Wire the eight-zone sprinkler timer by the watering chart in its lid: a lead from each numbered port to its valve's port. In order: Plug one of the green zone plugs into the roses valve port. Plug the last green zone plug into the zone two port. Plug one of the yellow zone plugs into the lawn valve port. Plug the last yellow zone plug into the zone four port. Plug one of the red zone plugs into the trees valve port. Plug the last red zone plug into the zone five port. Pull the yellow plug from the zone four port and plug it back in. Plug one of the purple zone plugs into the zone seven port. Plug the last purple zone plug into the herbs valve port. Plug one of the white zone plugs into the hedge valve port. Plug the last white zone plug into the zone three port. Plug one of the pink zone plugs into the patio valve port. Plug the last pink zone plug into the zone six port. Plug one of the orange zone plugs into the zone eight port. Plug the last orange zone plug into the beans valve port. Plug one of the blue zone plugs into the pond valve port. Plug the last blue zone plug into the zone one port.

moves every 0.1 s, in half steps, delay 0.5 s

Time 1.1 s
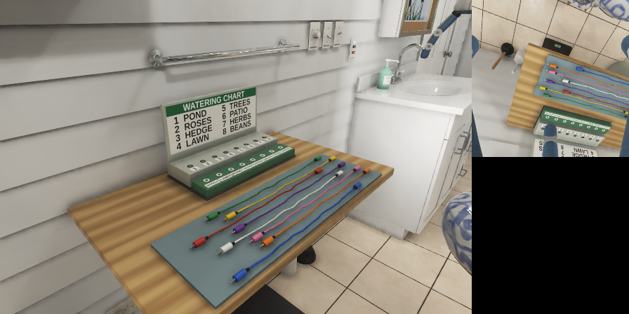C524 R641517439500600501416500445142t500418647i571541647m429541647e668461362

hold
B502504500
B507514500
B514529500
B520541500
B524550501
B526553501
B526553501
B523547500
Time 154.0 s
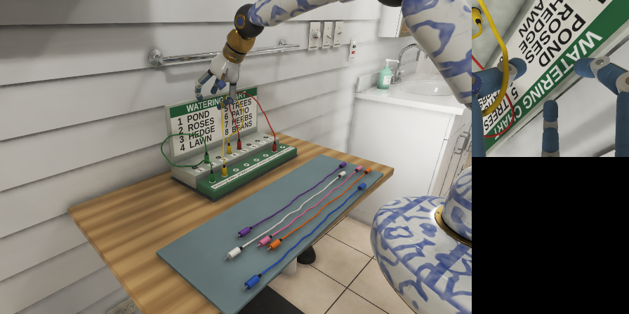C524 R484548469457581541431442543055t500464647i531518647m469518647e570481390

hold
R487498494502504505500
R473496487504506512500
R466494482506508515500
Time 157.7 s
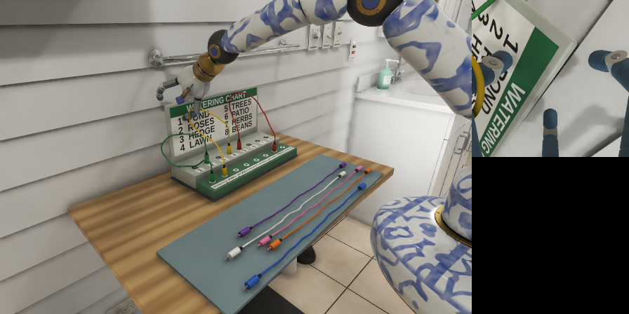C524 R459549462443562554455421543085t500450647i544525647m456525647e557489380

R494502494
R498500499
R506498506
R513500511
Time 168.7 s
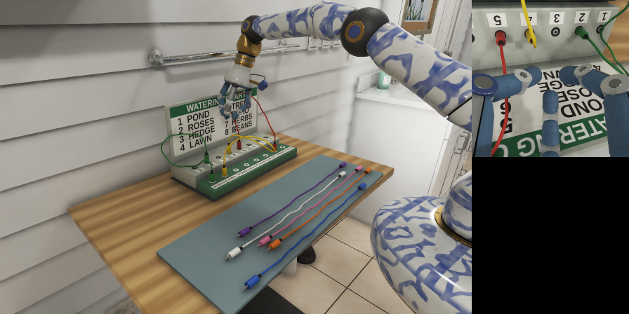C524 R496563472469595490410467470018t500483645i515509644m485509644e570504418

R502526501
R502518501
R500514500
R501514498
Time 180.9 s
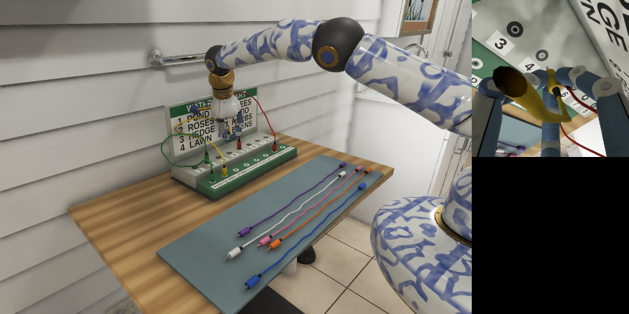C524 R496580470508595529537470588008t500489646i512507647m490506646e550509397

Rt502510495
R499506502t502509496i478490486m517495491
R501516503497500501500t502508496i479490487m516496491
R501526503496500501500t502508497i479491488m515496492
R501528503496500501500t501508496i480491488m515497492
R499524502496500501500t501507496
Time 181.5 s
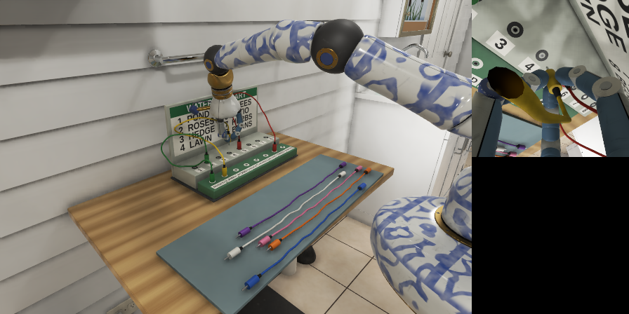C524 R496580470509595529537470588008t500490646i512507647m490506646e549509397

R500516500t501507496
R500512500t501507497i481491489m514497493
R500512500t501507497
R500510500t501507497
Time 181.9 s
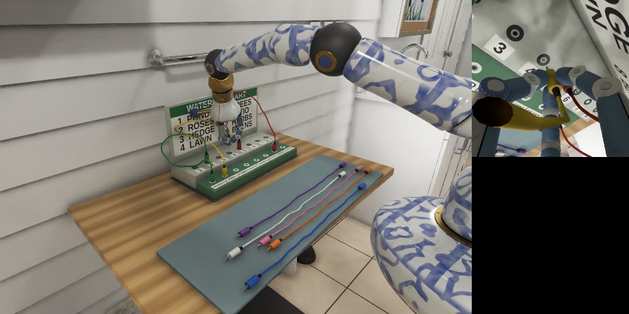C524 R496584471508596527537471588009t500489646i513507647m490506646e549511398

Rt501507497
Rt501507497i481492489
Rt501507497
Rt501507497
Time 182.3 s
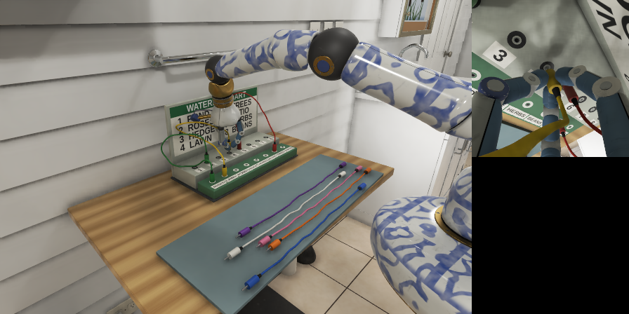C524 R496587471508596526537473589009t500489646i513507647m490507646e549513399

R500506500t501513493i472486480m522493487
R500512500t502519488i466482471m529488479
R500518500t502520488i465482471
R502522501t502519489i467482473m529488479
R502526501t502518489i468483474
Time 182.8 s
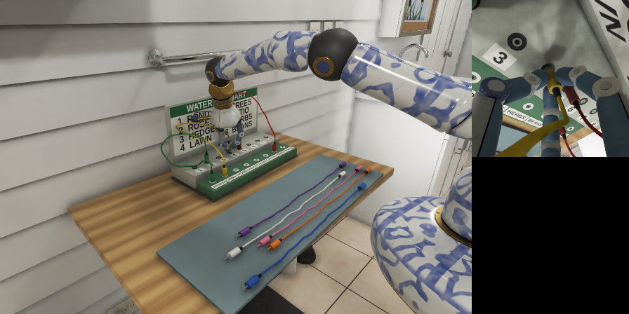C524 R496588471508596526537473589009t500489646i512507647m490507646e549513399

R499528502t502518489
R501526503t502518489m529488479
R501526503t500520487i470481477m527483478
hold
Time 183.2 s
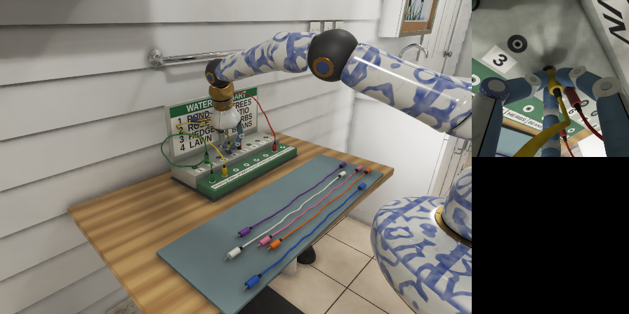C524 R496589471508596526537473589007t500491645i512508647m491507646e549514399

hold
R501512503
R501500503t500515491i476485484m521487485
R501498503t500505497i491495496m508495496
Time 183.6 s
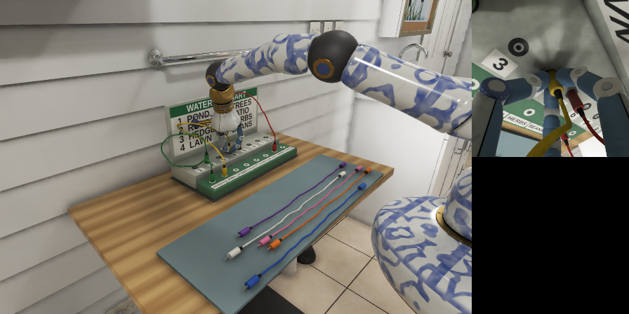C524 R496591470507596527537472589007t500492645i512508646m491507645e548514399

R499498502t500500499i500501500m500501500
Rt500500499i501501500m499501500
Rt500500499i501501499m499502499
Rt500499499i501501499m499502499
Rt500494500i504503500m496503500
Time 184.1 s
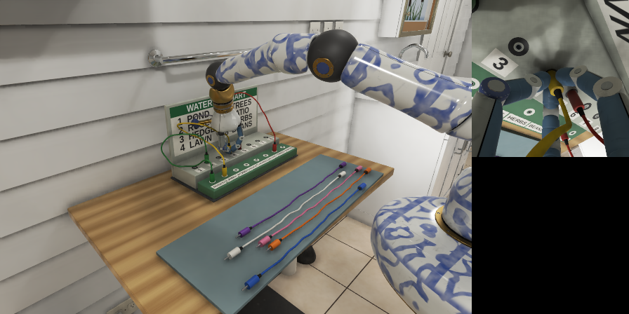C524 R496591470508596526537473589007t500491645i513508647m491506645e548514399

Rt500489501i507504500m492505501
Rt500489502i505502500m493503501
Rt500494502
R500492500t500494501i503501500m496502500
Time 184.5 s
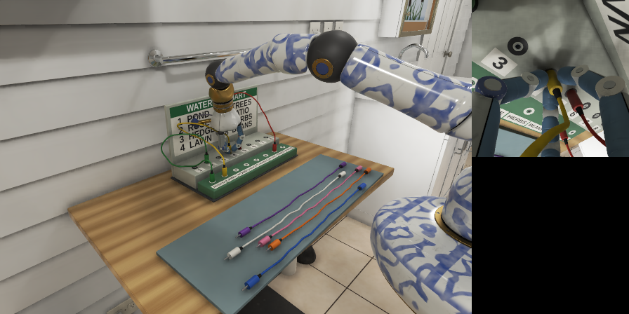C524 R496590471508596526537473589012t500489645i515509647m488507646e548514399

R500476500t500489501i506503500m493504500
R502460501m494503500
R502452501t500495500
R502448501501500503500t500499500
